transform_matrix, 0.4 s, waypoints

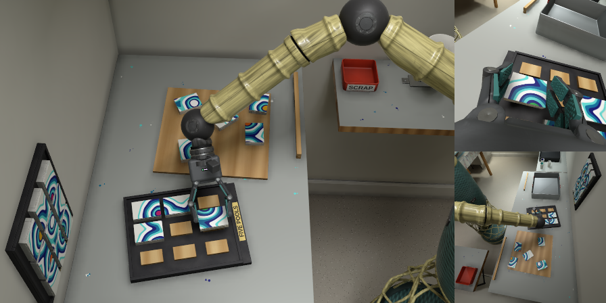R 746 210 74, -48 61 -64, 81 58 -5, 74. Base. Camera 375 908 1384, 26 -55 -80, -90 -44 1
matrix: -0.338 0.810 -0.479 0.746 0.541 0.584 0.606 0.210 0.770 -0.054 -0.636 0.074; gripper: 0.074
base: 0.000 0.000 0.000

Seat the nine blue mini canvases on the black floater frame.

matrix: -0.343 0.805 -0.484 0.748 0.538 0.591 0.601 0.211 0.770 -0.054 -0.635 0.064; gripper: 0.066
